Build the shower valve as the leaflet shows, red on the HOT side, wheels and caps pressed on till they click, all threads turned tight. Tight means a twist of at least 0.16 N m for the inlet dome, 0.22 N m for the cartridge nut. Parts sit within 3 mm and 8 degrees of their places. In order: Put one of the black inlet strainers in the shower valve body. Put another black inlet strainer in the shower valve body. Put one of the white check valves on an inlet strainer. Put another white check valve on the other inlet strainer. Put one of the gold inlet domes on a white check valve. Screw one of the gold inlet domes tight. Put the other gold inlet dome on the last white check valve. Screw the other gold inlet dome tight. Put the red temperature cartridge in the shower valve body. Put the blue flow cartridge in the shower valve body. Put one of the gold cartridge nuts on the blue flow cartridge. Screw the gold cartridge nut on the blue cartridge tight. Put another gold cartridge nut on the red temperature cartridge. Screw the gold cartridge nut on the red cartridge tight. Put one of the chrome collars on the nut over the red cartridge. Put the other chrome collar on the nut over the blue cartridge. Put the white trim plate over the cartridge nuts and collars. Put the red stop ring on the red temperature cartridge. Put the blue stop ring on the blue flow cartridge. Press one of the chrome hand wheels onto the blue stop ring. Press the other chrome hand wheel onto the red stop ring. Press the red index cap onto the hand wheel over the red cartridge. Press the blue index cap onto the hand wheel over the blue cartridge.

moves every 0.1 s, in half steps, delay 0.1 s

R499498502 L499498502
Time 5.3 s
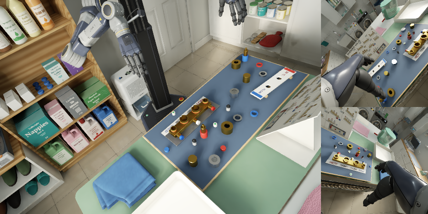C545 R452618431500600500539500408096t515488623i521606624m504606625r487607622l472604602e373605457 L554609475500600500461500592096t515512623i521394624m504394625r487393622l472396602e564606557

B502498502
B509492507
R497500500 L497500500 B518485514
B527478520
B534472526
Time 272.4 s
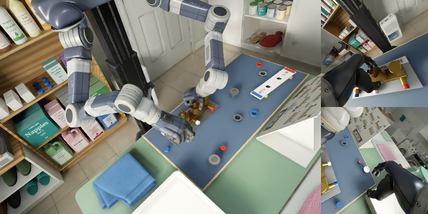C545 R484646353500600501597500476052t515513624i524580625m506580626r490540566l479539560e392626380 L503673411500600499575499433041t513481624i524424625m506425625r490458556l478458551e538602462

L503498508503536498500
hold
hold
Lt506464489i498520495m499519494
Lt503482496i499510498m500509497
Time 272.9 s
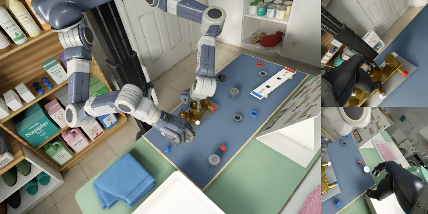C545 R485646353500600501597500476052t515513624i524580625m506580626r490540566l479539560e392626380 L503673411499600499547500412041t514482624i524425625m506426625r490457556l478458551e533599455

Lt501500500i500499500m501500500
L504500507t500501500i500498500m501498500
L504498507t501502500i500497500m500497500
L503492505t501503500i500496500m500497500
L499486503500492500500t501505500i500495500m500495500r500501502l500501502
L498484504500454500500t501504500i500498500r500502504l500501503
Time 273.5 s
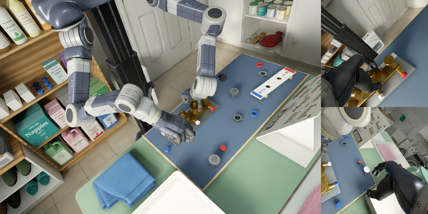C545 R485646353500600501597500476052t515513624i524580625m506580626r490540566l479539560e392626380 L504672412500600500547500412049t514486624i524421625m506422626r490457556l478458551e533599455

L498486504499414498500t501501500m500498500r500502507l501503504e539516558
L501492504500396500500t500499500i500501500m500501500l501501505e545520578
L501496504500392500500t500498500e539528592
L499500503500392500500r500500502l500500503
L498498501498394501500r500500502e524530604
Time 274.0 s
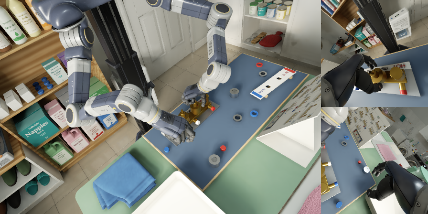C545 R485646353500600501597500476052t515513624i524580625m506580626r490540566l479539560e392626380 L504670412501600500594499467053t515488624i524419625m506419626r490459563l479460557e543603472

L497498502498394501500l500500502
L498498504500394500500r500500502e509518597
L499498503500398500500
L499500503500404500500e490524572
L497500502498410501500e474544558
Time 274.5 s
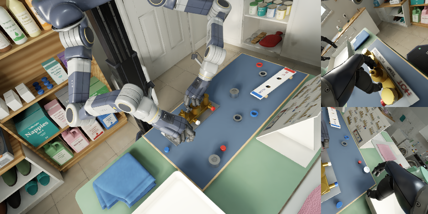C545 R485646353500600501597500476052t515513624i524580625m506580626r490540566l479539560e392626380 L504670412501600501579499561053t515487624i524419626m506419626r490459566l478461559e547609499

L496498501498414501500
L496498501500412500500
L498500501502408499500
L500500500502404499500
L500500500501398497500
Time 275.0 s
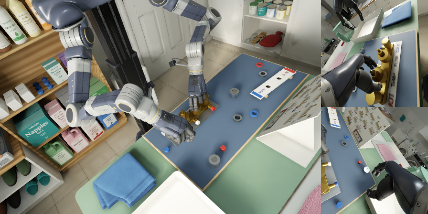C545 R485646353500600501597500476052t515513624i524580625m506580626r490540566l479539560e392626380 L503670412499600501506499600053t515487624i524419626m506419626r490459566l478460559e535625510

L500500500501394497500
L499502503502398499500
L499504506502404499500e433534432
L499514506503434498500
L499524506503472498500
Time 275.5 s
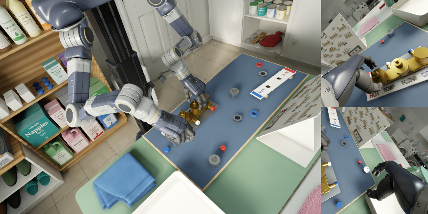C545 R485646353500600501597500476052t515513624i524580625m506580626r490540566l479539560e392626380 L504669411499600499423500564053t515487624i524419626m506419626r490459566l478460559e511643499

L500522507
hold
hold
hold
Lt500498500i500502500m500502500
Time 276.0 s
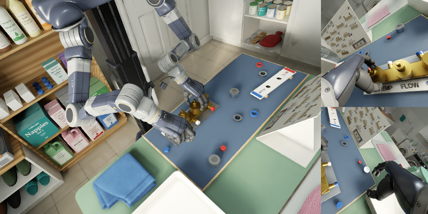C545 R485646353500600500597500476052t515513624i524580625m506580626r490540566l479539560e392626380 L504673412500600500415500553053t515487624i524419626m506419626r490459566l478460559e509644497

Lt500495500i500505500m500506500
Li500505500
Lt500495500i500505500m500506500
L499500503500502500500t500499500i500501500m500501499
L499500503500504500500t501485498i499507499m500507498r500500498l501500499
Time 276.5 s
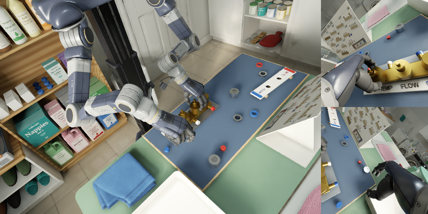C545 R485646353500600501597500476052t515513624i524580625m506580626r490540566l479539560e392626380 L504673412500600500416500554045t515484624i524423626m506424626r490459566l478460559e509644497

L498500501500512500500t502471493i498514497m499514495r500500497l501500497
L498498501500526500500t503462488i498520496m499519494
L501498502498554501500i498519496r500500497e529488543
L500498500498580501500t504462487i498521495m500519493r500500497l500500498
L498498501500596500500l500500498e588448552
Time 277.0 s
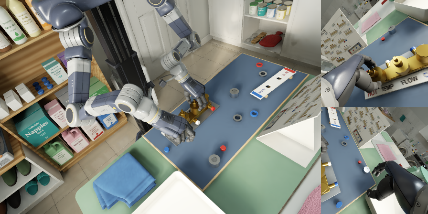C545 R485646353500600501597500476052t515513624i524580625m506580626r490540566l479539560e392626380 L504673412500600500430500572041t515482624i524425625m505426625r490459563l479460557e511643503

L499500503500602500500r500500497l500499498
L498500504501600502500
L496500505501594502500r500499497l500499498
L496500505501588502500
L496500505501584502500
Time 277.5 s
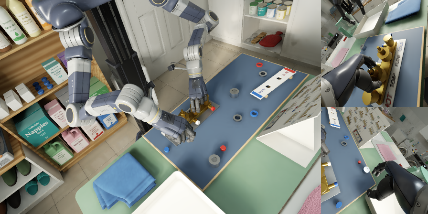C545 R485647353500600501597500476052t515513624i524580625m506580626r490540566l479539560e392626380 L504673412500600501514499599041t515481624i524424625m506426625r490459559l478459554e537623510

L497500507500582500500t503464488i498522495r500499498l500499498
L499500506500582500500
L499500506501586502500
L499500506501592502500m500521493r499499499
L499500506500600500500
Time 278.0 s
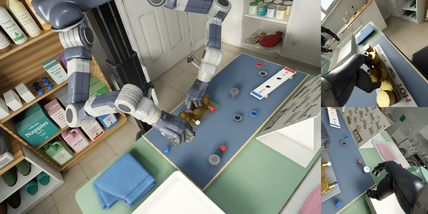C545 R485646353500600501597500476052t515513624i524580625m506580626r490540566l479539560e392626380 L504673411501600500580499560041t514481624i524424626m506425625r490458557l478458551e547608498

L498500508502604499500e486482396
L498500508502606499500
L500500507502606499500e469472388
L500500507502606499500
L501500509503606498500t506464488e453472401
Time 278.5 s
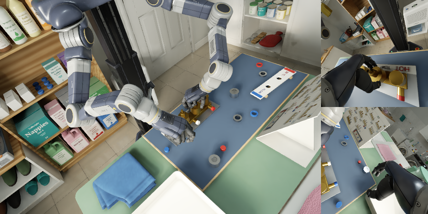C545 R485647353500600501597500476052t515513624i524580625m506580626r490540566l479539560e392626380 L503673411500600499595500469041t513481624i524424626m506425625r489457556l478458551e543604473

L501500509503606498500e450472411
L503500508503582498500t507463487m500520493
L504498507502540499500
L504500507501512497500
hold
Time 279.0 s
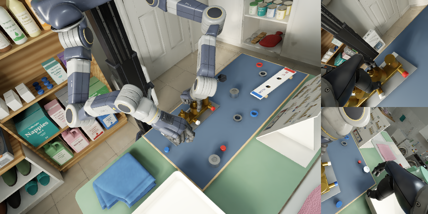C545 R484647353500600501597500476052t515513624i524580625m506580626r490540566l479539560e392626380 L503673411499600499547500412041t514482624i524425626m506426625r489457556l478458551e533598455

hold
Lt503480496i499511498m500510497
Lt501500500i500501500m500501500
L504500507502498499500t500501500i500499500m500499500
L504498507t500502500i500497500m500497500
L503492505t501503500i500496500m500497500
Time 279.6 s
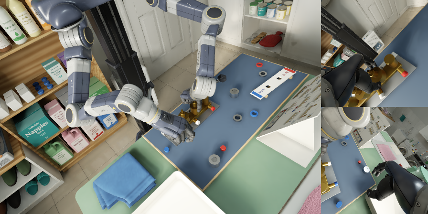C545 R484646353500600501597500476052t515513624i524580625m506580626r490540566l479539560e392626380 L503673412499600499547500412045t513484624i524424626m506424626r489457556l478458551e533598455

L501484504501492497500t501506500i500494500m500495500r500501502l500501501
L498484504499454498500t502504500i500498500m501495500r501503503l500500503
L497488502500414500500t501501500m501498500r500502506l500501503e539514558
L499492503501396502500t501498500r500501504l501502506e544520577
L501496504500394500500m500502500r500500503e542526592
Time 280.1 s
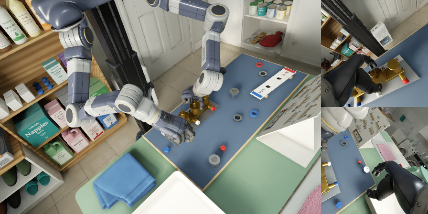C545 R485647353500600501597500476052t515513624i524580625m506580626r490540566l479539560e392626380 L504671412501600500574499432055t514489624i524419626m506418626r490460559l478459554e538599462

L501498504500394500500r500500502l500500503
L498498504498392501500r500500502l500500502e527526605
L498498501498392501500r500500502
L498500501500394500500r500500502e513514595
L497500502500402500500r500500502
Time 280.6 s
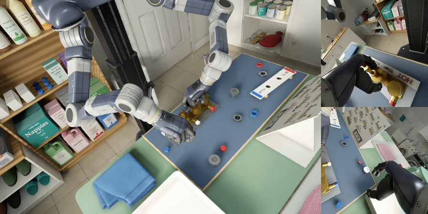C545 R485646353500600501597500476052t515513624i524580625m506580626r490540566l479539560e392626380 L504670412501600500596499527052t515487624i524419626m506420626r490460564l478461559e547606489

L498500504500408500500e497514567
L498500504500414500500e483532557
L497498502498418501500
L497498499500420500500
L497500499500414500500
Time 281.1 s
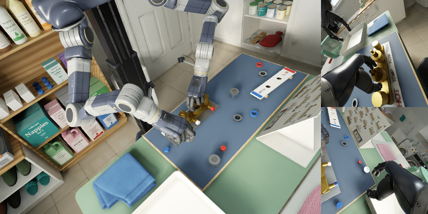C545 R485646353500600501597500476052t515513624i524580625m506580626r490540566l479539560e392626380 L504670412500600501542499591052t515487624i524419626m506420626r490460566l478461559e545612507

L500500500499406498500
L501498502501398497500
L501498502502394499500
L501500502502396499500e405570441
L499504503503398498500e424546426
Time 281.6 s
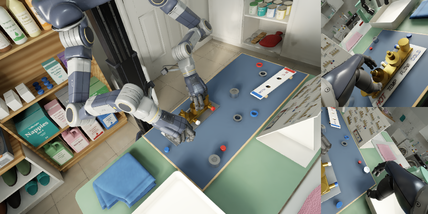C545 R485646353500600500597500476052t515513624i524580625m506580626r490540566l479539560e392626380 L504670412499600499456500590052t515487624i524419626m506420626r490460566l478461559e523636507

L499512506503422498500
L497522507503464498500
L499522506
L499512506
L501504504500500500500
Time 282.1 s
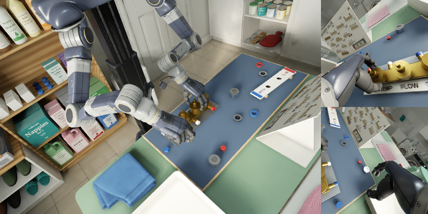C545 R485647353500600501597500476052t515513624i524580625m506580626r490540566l479539560e392626380 L504673412500600500415500553052t515487624i524419626m506420626r490460566l478461559e511643497

hold
hold
Lt500495500i500505500m500506500
hold
Lt500495500i500505500m500506500
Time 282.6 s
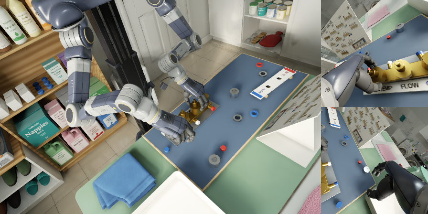C545 R485646353500600501597500476052t515513624i524580625m506580626r490540566l479539560e392626380 L504673412499600500415500553050t515486624i524420626m506421626r490460566l478461559e511643497

L499498503500502500500t500501500m500501500
Lt501487498i499507499m500507498r500500499l501500499
L498498501500502500500t502472493i498514497m500514495r500500497l501500498
L498498501500512500500t504461488i498519495m499519493l501500497
L499498503500526500500r500500497
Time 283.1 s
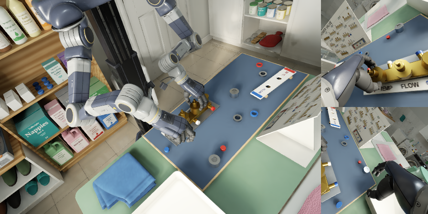C545 R485646353500600501597500476052t515513624i524580625m506580626r490540566l479539560e392626380 L504673412500600500416499554043t515483624i524424626m506426625r490460565l479461558e511643497

L498498501498556501500t504462488i498520495m499519493r500500497l501500498e539482544
L498498501498586501500i498521495l501500498
L499498503500600500500r500500497l500500498e592438552
L498498504500602500500
L498500504500596500500r500499497l500500498e603404513
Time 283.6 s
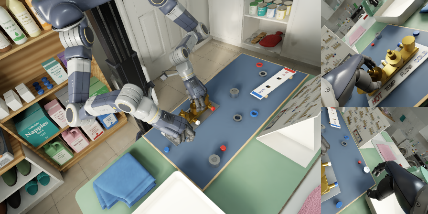C545 R485646353500600501597500476052t515513624i524580625m506580626r490540566l479539560e392626380 L504673412500600501462499592041t515482624i524425625m505426625r490460560l479460555e524635508

L496500505498590501500
L496500505499586503500
L497500507501580502500r500499499l500499499
L499500506500574500500e533440456
L499500506500574500500
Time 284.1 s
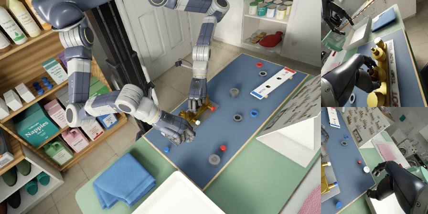C545 R485647353500600501597500476052t515513624i524580625m506580626r490540566l479539560e392626380 L504674412500600501544499590041t514481624i524424626m505426625r490459558l479460552e548608504

L499500506500578500500m501520493r499499499l500499499
L499500506501584502500
L499500506503594501500
L498500508502602499500r500499499e485492405
L498500508502606499500
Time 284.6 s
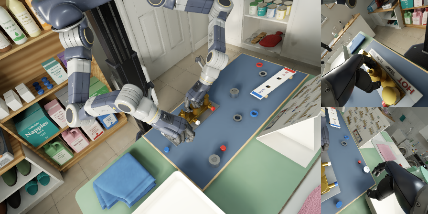C545 R485646353500600501597500476052t515513624i524580625m506580626r490540566l479539560e392626380 L504674411500600500594500535041t514481624i524424626m506425625r490458556l478459551e548606490

L500500507503606501500e468480391
L501500509503606501500
L501500509502606499500e454474398
L503500508502606499500e451472408
L503498508503596498500e452476424
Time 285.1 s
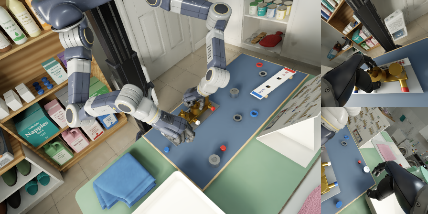C545 R485646353500600501597500476052t515513624i524580625m506580626r490540566l479539560e392626380 L503674411499600499581500441041t512481624i524425625m506425625r490457556l478459551e539600464

L503498508502558496500e470490458
Lt508463488r500499500
L504498507502504499500
hold
hold
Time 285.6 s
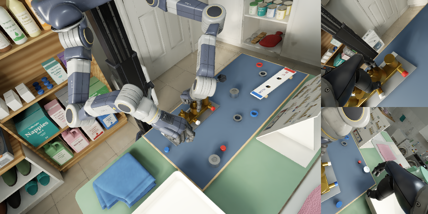C545 R485646353500600501597500476052t515513624i524580625m506580626r490540566l479539560e392626380 L503674411499600499547499412041t513481624i524425626m506426625r490457556l478459551e533597454

Lt505473493i498515497m500514496
Lt501492499i499504499m500504499
Lt500501500i500499500m500499500
Lt500502500i500498500m500498500
L503492505t501503500i500497500m500497500
L501486504502490499500t501504500i500496500m500496500
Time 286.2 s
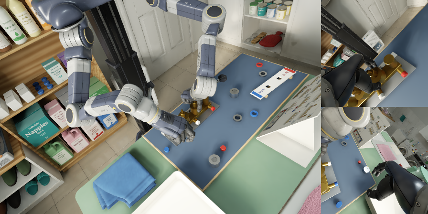C545 R485646353500600501597500476052t515513624i524580625m506580626r490540566l479539560e392626380 L504673412500600499547500412047t512485624i524423626m506423626r490457556l478459551e533597454

L498484504502452499500t502505500i500496500m500495500r500500503l500501504
L498486504500412500500t502502500i500499500m500497500r500502506l500501503e542514563
L498492504500394500500m500500499r500504505l501502506e548518583
L501496504500390500500t501499500r500502505e544524595
L499498503500390500500t501499500r500501505l500500503
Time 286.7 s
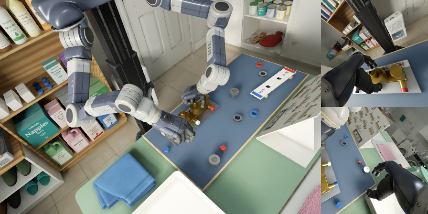C545 R485646353500600501597500476052t515513624i524580625m506580626r490540566l479539560e392626380 L504670412501600500591499459054t514488624i524419625m506419625r490460562l478461556e541599466

L499498503500390500500r500499503l500500502e530522607
L497498502498390501500t500499500r500500502
L497500502498392501500e517504594
L498500501500404500500l501500501
L499498503500416500500e506494552
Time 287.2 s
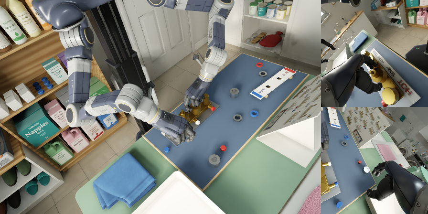C545 R485646353500600501597500476052t515513624i524580625m506580626r490540566l479539560e392627380 L504671412500600501582499557052t515487624i524420625m506419625r490460566l478461559e549604494

L497502502498432501500e493520543
L497514502498462501500
L498520501
L498514501
hold
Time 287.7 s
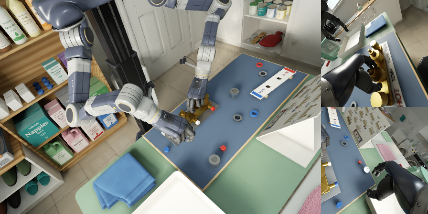C545 R485646353500600501597500476052t515513624i524580625m506580626r490540566l479539560e392627380 L504673412500600500554500584052t515487624i524420625m506419625r490460566l479461560e548606503

hold
hold
Lt500495500i500505500m500504500
hold
Lt500495500i500501500m500504501
Lt500496500i500499500m500499500
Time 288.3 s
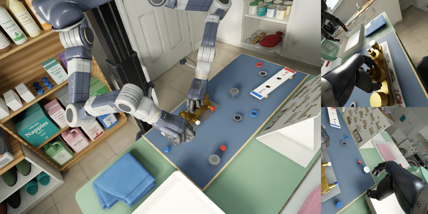C545 R485646353500600500597500476052t515513624i524580625m506580626r490540566l479539560e392627380 L504674412500600500554500584046t515483624i524422626m506422625r490460566l479461560e548607503

Lt500494499i500504499m500503499
Lt501480496i499513498m500510497r500499498l500500498
L499498503500502500500t503467490i498520496m500517495r500500497
Lt504464488i498521495m500519494l501500497
Lt504464488i498522495m500519494r500500497
L498498501500502500500r500500497l501500498
L498498501500512500500r500500497l500500498
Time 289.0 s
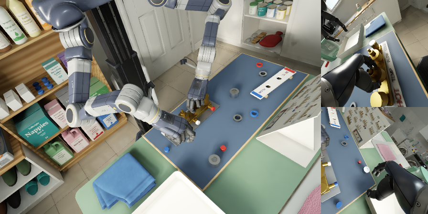C545 R485646353500600501597500476052t515513624i524580625m506580626r490540566l479539560e392627380 L504674412500600501554500584042t515480624i524423625m506423625r490460563l479461557e548607503

L499498503499526498500r500500497l500500498
L499500503499550498500
L499500503500572500500r500499497l500499498
L498500504500588500500
L498500504500598500500
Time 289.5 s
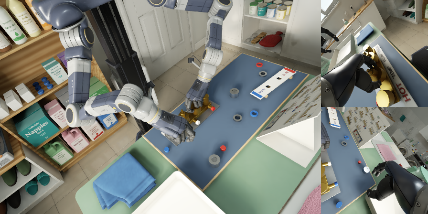C545 R485646353500600500597500476052t515513624i524580625m506580626r490540566l479539560e392627380 L504674412501600500581499559042t515480624i524423625m506424625r490460559l479460554e548606497

L499500506500604500500r499499499l500499498e483484398
L499500506500606500500
L499500506500596500500
L499498506502578499500r500499499e471480421
L500498507502560499500
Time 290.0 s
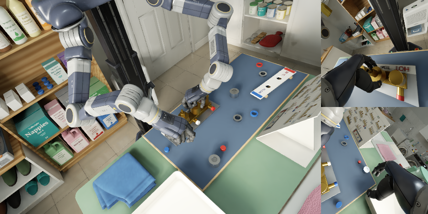C545 R485647353500600501597500476052t515513624i524580625m506580626r490540566l479539560e392626380 L504674411500600499596500471042t517481624i524423625m505425625r490458557l478459551e543603472

L502500511502546499500t498463487m501516495r500499499l500499500
L503500512500532500500
L505498511t494462487m501514495
hold
L503500508t493462487i498520496
